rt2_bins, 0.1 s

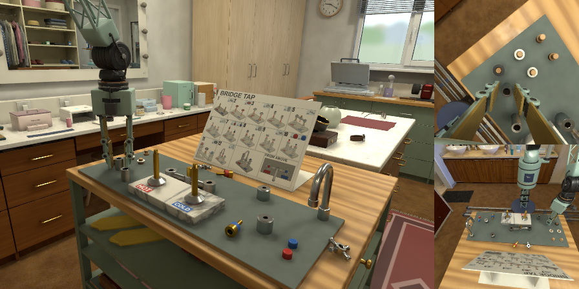R 825 131 905, 0 0 -100, 70 -71 0, 42. Camera 323 -681 1257, 75 59 -30, 63 -78 4

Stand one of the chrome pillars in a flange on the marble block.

0 128 128 128 128 128 128 232
